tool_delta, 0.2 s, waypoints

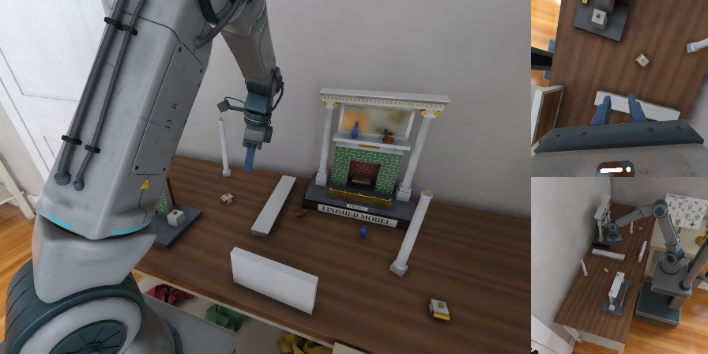R -52 334 619, -21 98 0, 2 0 100, 31. Base. Camera 525, -1 52 85, 100 2 0

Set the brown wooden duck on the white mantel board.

R448500520502492488500 B500500500
